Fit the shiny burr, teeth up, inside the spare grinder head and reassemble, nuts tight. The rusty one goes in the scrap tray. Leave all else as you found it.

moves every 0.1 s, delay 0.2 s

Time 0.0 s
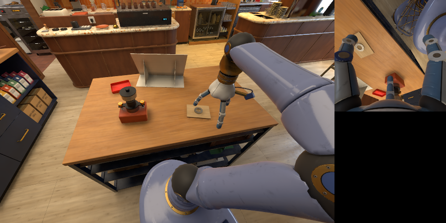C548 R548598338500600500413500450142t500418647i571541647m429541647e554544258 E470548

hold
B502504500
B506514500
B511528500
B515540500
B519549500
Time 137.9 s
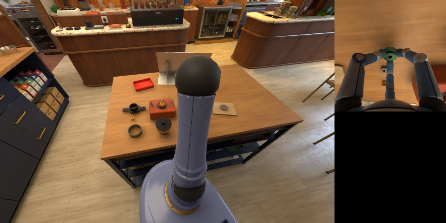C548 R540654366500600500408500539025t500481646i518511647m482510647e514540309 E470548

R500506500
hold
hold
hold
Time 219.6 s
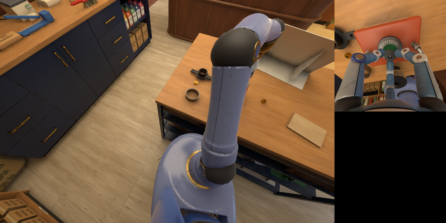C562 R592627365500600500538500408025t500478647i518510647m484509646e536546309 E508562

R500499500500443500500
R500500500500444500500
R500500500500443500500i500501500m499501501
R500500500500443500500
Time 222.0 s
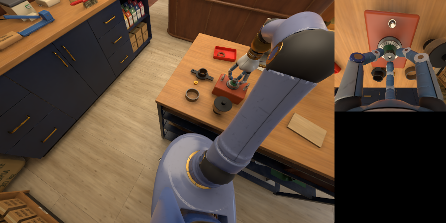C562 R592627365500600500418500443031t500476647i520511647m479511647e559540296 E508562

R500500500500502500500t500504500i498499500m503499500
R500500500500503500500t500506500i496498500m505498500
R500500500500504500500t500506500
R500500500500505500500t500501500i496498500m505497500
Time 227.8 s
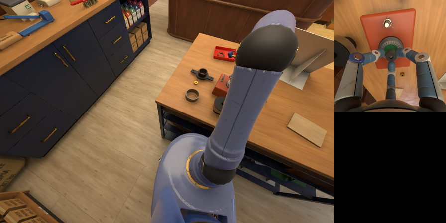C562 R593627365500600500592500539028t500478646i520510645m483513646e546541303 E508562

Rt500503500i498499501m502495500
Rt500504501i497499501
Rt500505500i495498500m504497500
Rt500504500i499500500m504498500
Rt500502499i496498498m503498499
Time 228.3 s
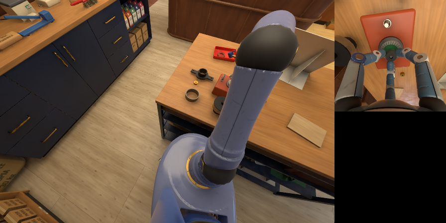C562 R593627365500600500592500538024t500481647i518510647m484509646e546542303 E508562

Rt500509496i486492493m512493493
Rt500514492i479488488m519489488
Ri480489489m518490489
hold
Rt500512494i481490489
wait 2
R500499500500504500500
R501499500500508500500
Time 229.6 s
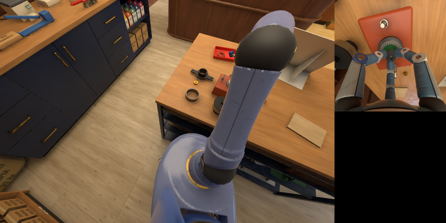C562 R593628365500600500597500524019t500483646i518507646m487509646e545542303 E508562

R501499501500530500500i470492483
R501499501500527500500i469494483m519483485
R501499500500519500500i469496484m518481485
R501499500500512500500i469497484m518479485
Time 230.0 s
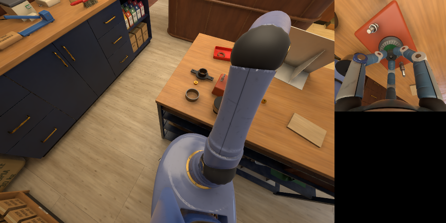C562 R593628365500600500599500490019t500483646i519503646m489511645e543542304 E508562

R501499500500509500500i469498484m517478485
R501499500500509500500i469499484m516477485
R500500500500498500500t501519490i468500484m516476484
R500500500500494500500t501518490m515475484
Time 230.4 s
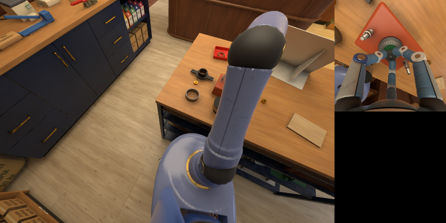C562 R592628365500600500595501469018t500483646i519503646m490512645e543543305 E508562

hold
Ri469499483m516474483
hold
Rt501512495i481496491m513485491
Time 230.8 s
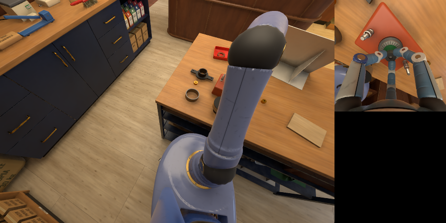C562 R592628365500600500596501472018t500483646i517506646m488511645e543543305 E508562

R500499499t500502499i497499499m502497499
R500498499t500499500i501500500m500501500
R500498500t500499500i501501500m499501500
R500495500t500499500i500501500m498501500
R500487500t500498499i501501499m498501499
R499478500500500499500t500492500i505505500m491503500
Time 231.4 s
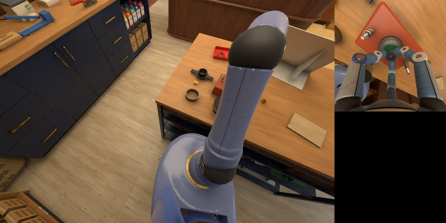C562 R592627365499600500596501471023t500481646i520506647m487513646e543543305 E508562

R497472500t500486500i510509500m486504501
R490472499t500483501i513511501m482506501
R476478497500499500500t500482500i515511500m482508500
R461489495t500482500i516511500m482509500
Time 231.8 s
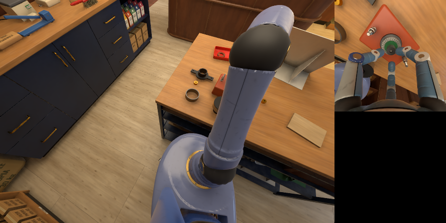C562 R592619365500600500596500471036t500474646i524511646m480515646e542541302 E508562

R449500494499498500500t500482500i516510500m483509500
R442509493499497501500t500488500i511507500
R441517493500497501500
R443523492500498500500
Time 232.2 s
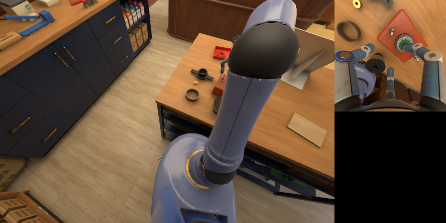C562 R577614363501600500596499473080t500451646i542524647m459524647e537536294 E508562

R445528493499498500500
R449532494499497501500
R456538495500497501500
R467539496
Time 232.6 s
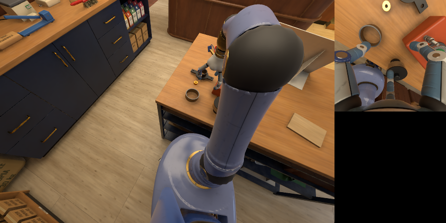C562 R552624360501600500597499476094t500445646i547527647m453528647e531534287 E508562

R480535497500499501500
R491525498500499501500
R497513499
hold
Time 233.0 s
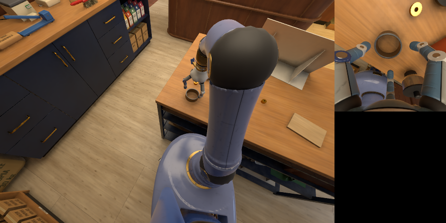C562 R537641358500600499598500480094t500445646i547527647m453528647e525536291 E508562

hold
R501508500
R501516500
R501518500
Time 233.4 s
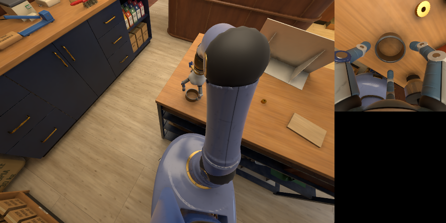C562 R536643358500600500598500480094t500445646i547527647m453528647e525536291 E508562

R500514499
R500508499
hold
hold
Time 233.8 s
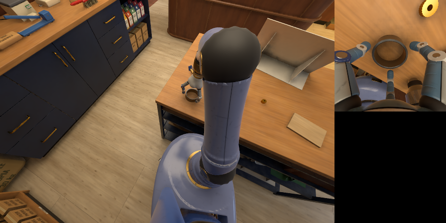C562 R537650358500600499598500480094t500445646i547527647m453528647e524538295 E508562

hold
Rt500506500i495497500m505497500
Rt500512500i490495500m510494500
Rt500503500i496498500m504497500
Rt500506499i492495499m508495499
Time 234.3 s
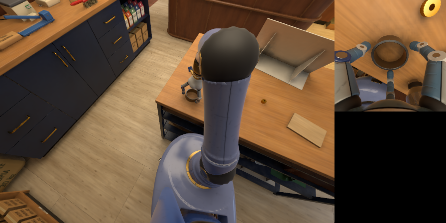C562 R537650358500600500598500480092t500446646i547527647m453527647e524538295 E508562

Rt500509499i488493498m511493498
Rt500511499i486492498m513492498
Rt500513498i485491497m515492497
hold
hold
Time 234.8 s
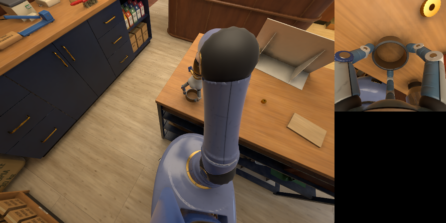C562 R537650358500600500598500480076t500454646i540523646m461523646e524538295 E508562

R500491500501499500500
R502479500501497500500
R508466501500491500500
R516456502499484500500
R527453504500476500500
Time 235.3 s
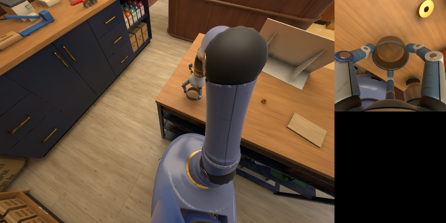C562 R537644358500600501599500484076t500454646i540523646m461523646e525537292 E508562

R538454505500470500500
R547459506500468500500
R552465507499467499500
R556471507499466499500
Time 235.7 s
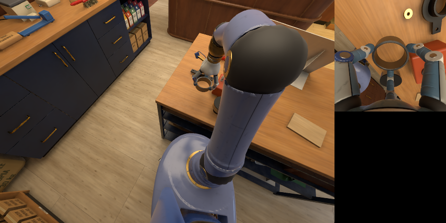C562 R550625360500600501598500521076t500454646i540523646m461523646e532533286 E508562

R558477507500467500500e513507517
R560484508500468500500
R557493508500470499500
R547505506500476499500
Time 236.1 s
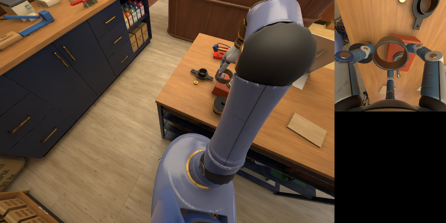C562 R574613363499600500577500564076t500454646i540523646m461523646e539534290 E508562

R532515503501484500500
R516522502501491499500
R506526501500497499500
R501524500
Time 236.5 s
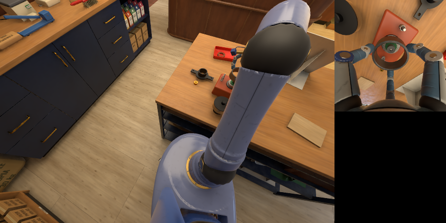C562 R592618365499600500552500585076t500454646i540523646m461523646e547540300 E508562

R500519499
R499510499
hold
hold
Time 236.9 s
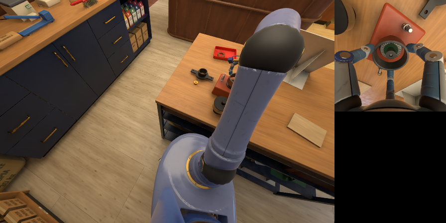C562 R593626365500600500552500586076t500454646i540523646m461523646e547541302 E508562

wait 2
R500502501
R501504501
R501505501
R501505500
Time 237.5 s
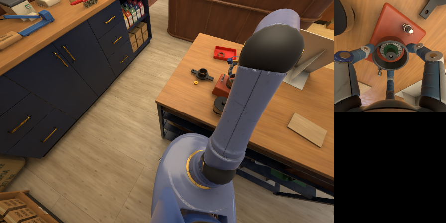C562 R593626365500600500552500585076t500454646i540523646m461523646e547541302 E508562

R500506500i485492497m514491497
R500506500
R500505500
R500505500
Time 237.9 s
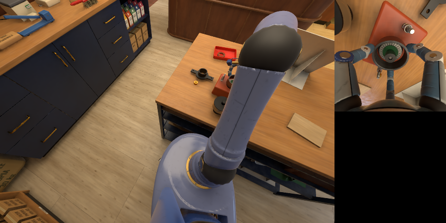C562 R593629365500600500552500585076t500454646i540524646m461523646e547542303 E508562

R500504500
R500503500
R500503500
R500503500
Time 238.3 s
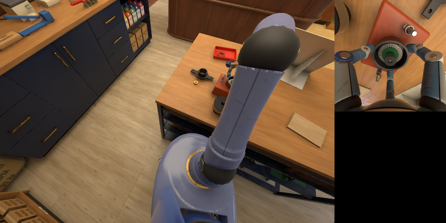C562 R593631365500600500552500585076t500454646i540524646m461523646e547542303 E508562

R500499500
hold
hold
hold
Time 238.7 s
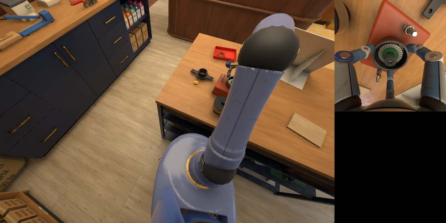C562 R593631365500600500552500585076t500454646i540524646m461523646e547542303 E508562

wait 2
Rt500508499i490493498m510494498
R500499500t500502500i497498500m503498500
R500498500t500499500i501500500m499500500
R500496500t500499500i501501500m499501500
R500490499t500498500i501501500m499501500
R500481500t500498500i502501500m498501500
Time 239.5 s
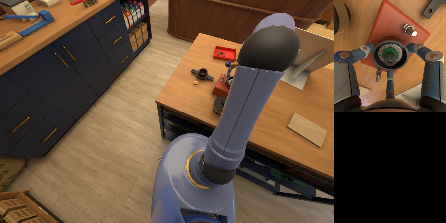C562 R593631365500600500552500585079t500452646i541524647m459523646e547542303 E508562

R500471500t500494500i505503500m495503500
R498464502500499500500t500494500i506503500m494504500
R492468507500494500500m495503500
R484478516500489500500
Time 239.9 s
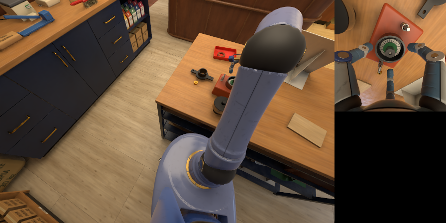C562 R593621365500600500552500585086t500448646i544526647m456525646e547541301 E508562

R473489528500481500500
R464498536500474500500
R459507541500471500500
R458514542500470500500
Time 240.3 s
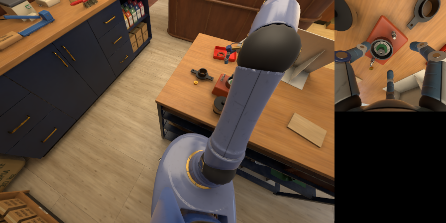C562 R582613376500600500527500596093t500445646i547528647m453527646e545542304 E508562

R459521542500469501500
R461527539500470501500
R468536532501471500500
R476542524502473500500
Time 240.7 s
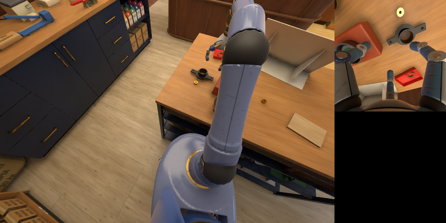C562 R567620392500600499488501599093t500445646i547528647m453527646e543549313 E508562

R487539513501480501500
R495531505501487501500
R499518501501494500500
R500505500
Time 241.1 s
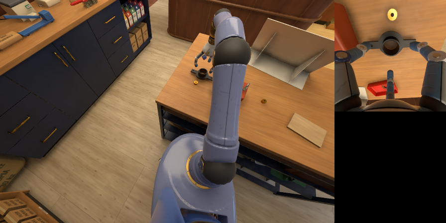C562 R558636400500600499455501589093t500445646i547528647m453527646e542559322 E508562

hold
hold
R500503500t500506500i495497500m505497500
R500507500t500512500i490494500m510494500
R500511500t500512500i490494500m510494500
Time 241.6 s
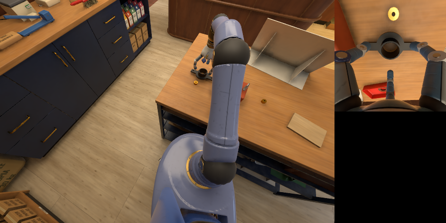C562 R558639401500600500452500588092t500446646i547527647m453527646e542560323 E508562

R500512499t500503500i496497500m504497500
R500511499t500501500i499499500m501499500
R500510500t500501500i498499500m502499500
R500508500t500507499i492495499m508496499
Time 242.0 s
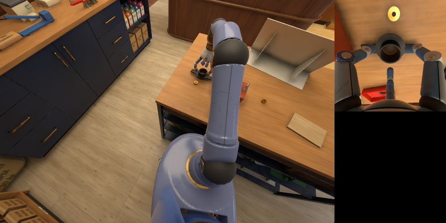C562 R558644401500600500452500588073t500456646i539522647m462522646e542560324 E508562

R500506500t500501500i499499500m501500500
Rt500505499i494496499m506496499
Rt500498501i502501501m498501501
hold
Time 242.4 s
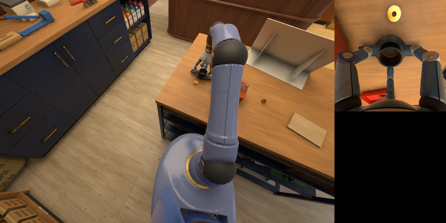C562 R557647401500600500452500588065t500459646i535520646m465520646e542561324 E508562

hold
Rt500503500i497499500m503499500
Rt500509500i492496500m508495500
Rt500502499i497499499m502499499
Rt500508498i490494497m509495497
Rt500504500i499499500m503498500
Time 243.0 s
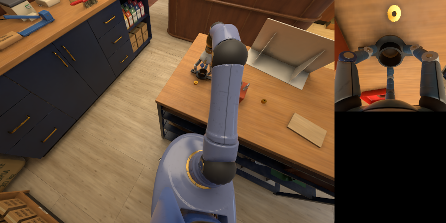C562 R557647401500600500452500588061t500461647i533519647m467519647e542561324 E508562

Rt500504501i500500501m503498501
Rt500503500i494497499m504498500
Rt500509497i485491495m513493496
Rt500515494i478487490m520488491
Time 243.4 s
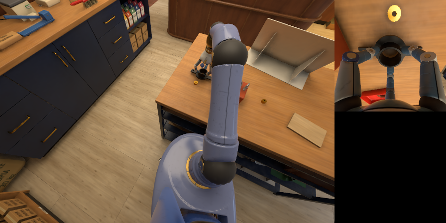C562 R558647401500600500452500588052t500466647i529517647m472517646e542561324 E508562

Ri479487491
Rm519489492
Rm518490492
hold
Ri481488492
hold
R500498500
R500491500
R501480500
R501466498
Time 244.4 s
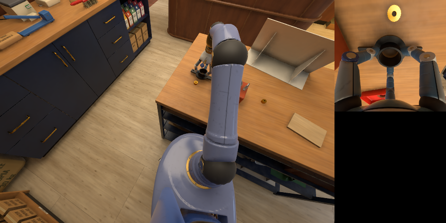C562 R557647401500600500452500588050t500466646i529517646m472516646e542561324 E508562

R503453497
R508445492e501486488
R514444486e503484486
R522450477
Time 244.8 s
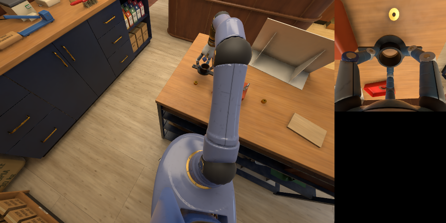C562 R558633400500600500452500588050t500466646i529517646m473516646e542558321 E508562

R531460469
R539471462
R542482458
R544493457
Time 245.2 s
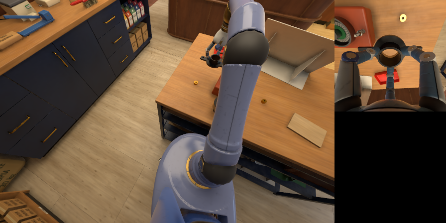C562 R569611389500600501452499588050t500466646i529517646m473516646e546546309 E508562

R543500458499499500500
R536507464
R527512472
R516515484
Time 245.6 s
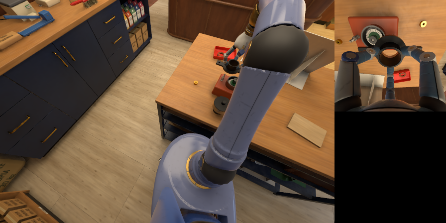C562 R585609373500600501452499588050t500466646i529517646m473516646e550540300 E508562

R506515494
R500509499
hold
hold
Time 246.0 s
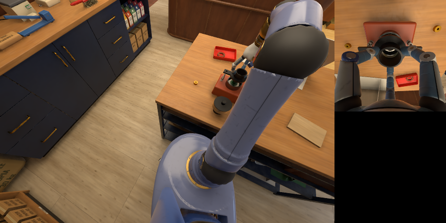C562 R593615365500600500451500587050t500466646i529517646m473516646e552539297 E508562

R500499500
Rt500515495i481487492m518491493
R500500500
R500502500500501500500
R500502500
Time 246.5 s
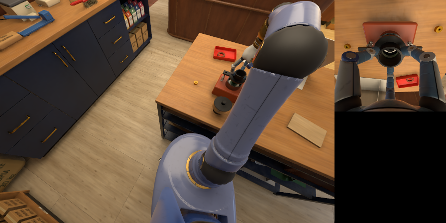C562 R593616365500600500451500587050t500466646i529517646m473516646e552539297 E508562

R500502500
R500503500
R500504500
R500505500
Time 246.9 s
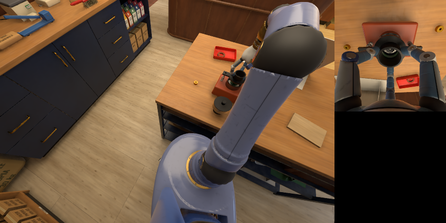C562 R593618365500600500452500588050t500466646i529516646m473516646e552539297 E508562

R500505500
R500505500
R500504500
R500504499
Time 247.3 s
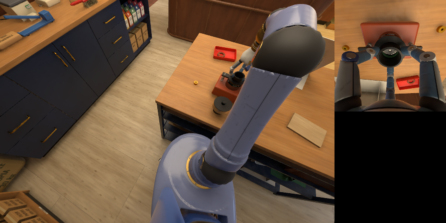C562 R593620366500600500452500588050t500466646i529516646m473516646e552540298 E508562

R500504499
R500504500
R500503500
R500503500
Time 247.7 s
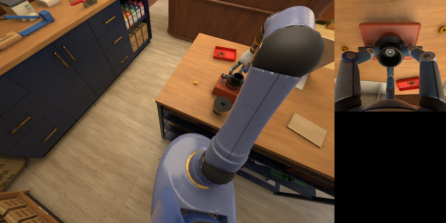C562 R593622366500600500452500588050t500466646i529516646m473516646e552540298 E508562

R500502500
R500499500
hold
hold
Rm517489493
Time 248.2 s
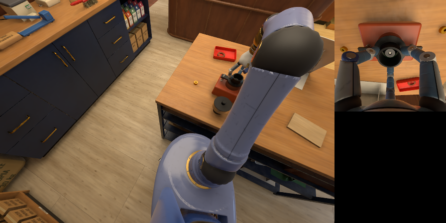C562 R593623366500600500452500588050t500466646i529516646m473516646e552540299 E508562

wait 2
Rt500514495i481489492m517490493
Rt500507498i491494497m508495497
Rt500500501i500500501m500500501
R500498499t500499500i501500500m499501500
R500496499t500499500i501501500m499501500
R500489500t500498499i502501499m499501499
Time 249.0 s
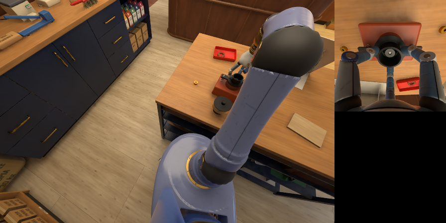C562 R593623366500600500452500588053t500464647i530517647m472516646e552540299 E508562

R500482500t500497500i502501500m498501500
R497479501500499500500t500494500i505503500m494503500
R492479503500497500500t500496500
R479486509500491500500m495503500
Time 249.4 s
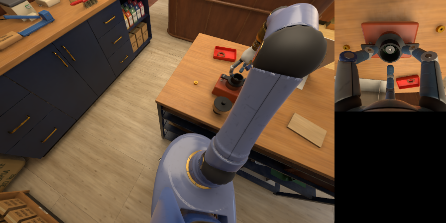C562 R593618366500600500452500588057t500462646i532518646m470518646e552539298 E508562

R465494514500485500500
R453503519500479500500
R446510521500475500500
R445517522500474500500
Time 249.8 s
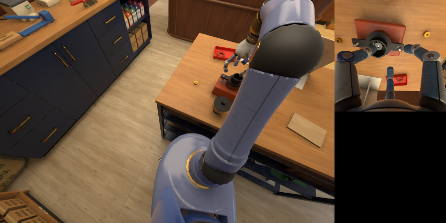C562 R582613370500600500438500579067t500458646i536521646m464521646e549538297 E508562

R446522522500474500500
R450529520500474501500
R456537517501475501500
R467546512501476501500
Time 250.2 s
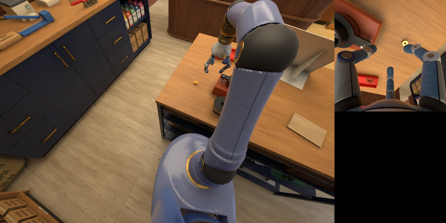C562 R556623381501600499411501545067t500458646i536521646m464521646e543542303 E508562

R478549508501478501500
R489543505501483500500
R496533502501489500500
R500517499
